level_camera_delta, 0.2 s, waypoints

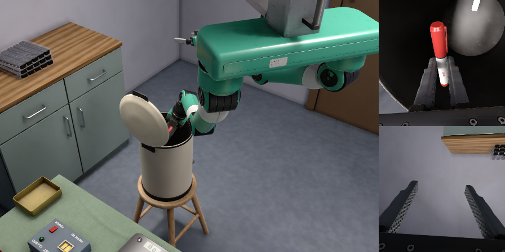R -5 845 1666, -56 32 76, -81 -1 -59, 80. L -83 1189 1394, -39 92 10, 85 40 -34, 16. Base. Camera 1945, 1 63 78, 100 -2 0

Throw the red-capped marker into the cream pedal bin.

R500500500 L486537497501499492518 B500500500
